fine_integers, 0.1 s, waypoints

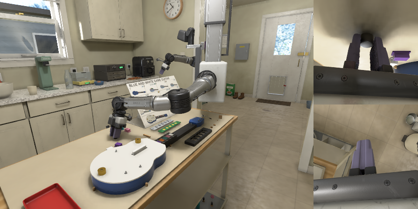R 480 -360 271, 52 2 -85, 10 -99 4, 0. L 510 604 32, 15 30 -94, -90 44 0, 20. Base. Camera 55 1364 436, 26 -93 -27, -96 -26 -3
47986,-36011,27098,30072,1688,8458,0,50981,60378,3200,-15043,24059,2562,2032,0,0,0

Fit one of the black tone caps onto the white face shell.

47969,-36066,27114,30072,1688,8459,0,50955,60431,4022,-14957,23977,2587,49,1,-9,1
